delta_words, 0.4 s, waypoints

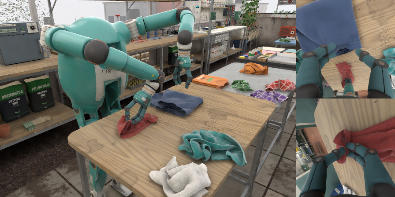R -92 468 845, -56 76 -34, 65 66 38, 0, tips 0 -8 142, 12 9 145, -12 9 145. L 175 365 1043, 0 100 0, 52 0 -85, 49, tips 0 34 146, 12 -33 147, -12 -32 147. Base. Camera 1317, 0 39 92, 100 1 0

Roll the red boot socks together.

R right 5 down 12 away 4 tipnear 2 ccw 2 tipleft 3t500517491i500486493m500486493 L right 0 open 1t500500500i500500500m500500500 B500500500
